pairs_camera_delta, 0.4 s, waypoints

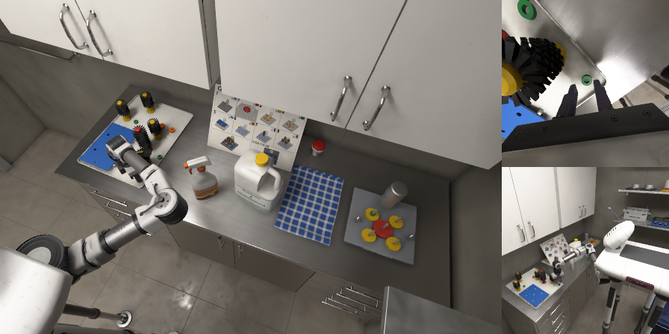R -494 39 1232, -4 52 85, 60 70 -40, 31. Base. Camera 1124, 3 -53 -85

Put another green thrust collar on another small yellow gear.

position x=+1 y=+16 z=+22 rotation rx=+0.1 ry=+0.0 rz=+0.0 | base forward=+0 left=+0 turn_left=+0.0
